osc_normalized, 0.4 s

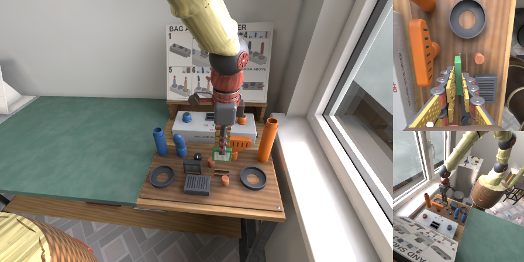R 570 -245 98, 0 1 -100, -95 -32 0, 11. Base. Camera 182 -359 517, 67 34 -66, 42 -91 -5

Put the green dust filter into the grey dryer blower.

[0.349, 0.184, 0.343, 0.000, 0.000, 0.000, 0.90, 0.000, 0.000, 0.000]
